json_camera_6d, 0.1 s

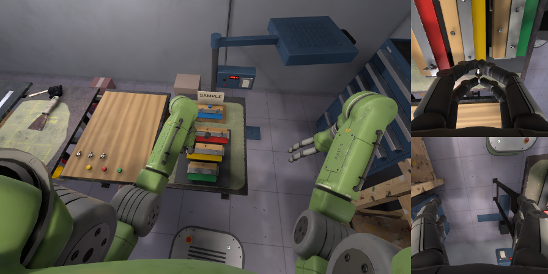R 374 73 635, 0 53 85, -99 -14 9, 126, tips 18 -74 147, 18 74 147, -18 74 147, -18 -74 147. L -72 49 785, -1 53 85, -18 83 -52, 0, tips 19 3 146, 18 -8 146, -18 -7 146, -18 8 146. Base. Camera 782, 0 -53 -85
{"right": {"position": [0.374, 0.073, 0.635], "rotation": [-0.169, 0.835, -0.523, -0.986, -0.142, 0.091], "gripper": 0.126, "thumb": [0.018, -0.074, 0.147], "index": [0.018, 0.074, 0.147], "middle": [-0.018, 0.074, 0.147], "ring": [-0.018, -0.074, 0.147]}, "left": {"position": [-0.072, 0.049, 0.785], "rotation": [0.984, 0.156, -0.084, -0.176, 0.833, -0.525], "gripper": 0.000, "thumb": [0.019, 0.003, 0.146], "index": [0.018, -0.008, 0.146], "middle": [-0.018, -0.007, 0.146], "ring": [-0.018, 0.008, 0.146]}, "base": [0.000, 0.000, 0.000]}

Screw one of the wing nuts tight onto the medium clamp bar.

{"right": {"position": [0.374, 0.073, 0.635], "rotation": [-0.169, 0.835, -0.523, -0.986, -0.143, 0.091], "gripper": 0.126, "thumb": [0.018, -0.074, 0.147], "index": [0.018, 0.074, 0.147], "middle": [-0.018, 0.074, 0.147], "ring": [-0.018, -0.074, 0.147]}, "left": {"position": [-0.021, 0.053, 0.792], "rotation": [0.995, -0.085, 0.057, 0.102, 0.841, -0.531], "gripper": 0.000, "thumb": [0.019, -0.004, 0.143], "index": [0.018, 0.003, 0.141], "middle": [-0.018, 0.004, 0.141], "ring": [-0.018, -0.003, 0.141]}, "base": [0.000, 0.000, 0.000]}
